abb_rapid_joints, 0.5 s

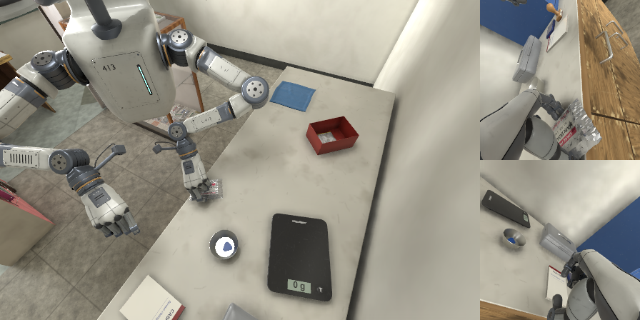R joints 75 48 -87 117 -151 49 -124, 500 -53 983, 34 10 -94, 79 51 34, 19, tips 17 23 106, 17 71 108, 6 44 74, -10 40 66, -21 39 60. L joints 69 45 -108 131 14 -87 78, 378 136 866, 12 32 -94, -97 24 -5, 68, tips 15 6 125, 23 -80 125, 6 -76 125, -10 -40 62, -21 -39 56. Torso joints 600. Camera 762 184 1533, -57 13 -81, 27 96 -4
T_ROB_R: MoveAbsJ [74.7,48.3,-87.4,117.1,-150.9,48.9,-124.5], vmax, fine, tool0;
T_ROB_R: g_MoveTo 18.7;
T_ROB_R: Set_thumb [16.6,23.4,106.0];
T_ROB_R: Set_index [17.1,70.6,108.2];
T_ROB_R: Set_middle [6.5,43.6,74.1];
T_ROB_R: Set_ring [-9.5,39.8,66.0];
T_ROB_R: Set_little [-21.3,38.8,59.8];
T_ROB_L: MoveAbsJ [69.4,45.4,-108.2,130.8,13.9,-87.4,78.2], vmax, fine, tool0;
T_ROB_L: g_MoveTo 68.3;
T_ROB_L: Set_thumb [15.0,5.7,124.7];
T_ROB_L: Set_index [23.1,-79.6,125.4];
T_ROB_L: Set_middle [6.3,-75.6,125.2];
T_ROB_L: Set_ring [-9.6,-40.2,61.7];
T_ROB_L: Set_little [-20.8,-39.3,56.4];
Set_torso [599.9];

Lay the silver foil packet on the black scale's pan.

T_ROB_R: MoveAbsJ [74.8,48.3,-87.4,117.1,-150.8,48.9,-124.5], vmax, fine, tool0;
T_ROB_R: g_MoveTo 19.0;
T_ROB_R: Set_middle [6.5,43.6,73.7];
T_ROB_R: Set_ring [-9.6,40.5,65.1];
T_ROB_R: Set_little [-21.2,38.7,59.9];
T_ROB_L: MoveAbsJ [74.7,50.4,-113.3,130.8,11.5,-66.7,64.0], vmax, fine, tool0;
T_ROB_L: g_MoveTo 52.9;
T_ROB_L: Set_thumb [15.3,-0.9,126.1];
T_ROB_L: Set_index [23.2,-76.6,125.4];
T_ROB_L: Set_middle [6.4,-73.5,125.0];
T_ROB_L: Set_ring [-10.1,-41.5,59.7];
T_ROB_L: Set_little [-21.1,-40.4,53.9];
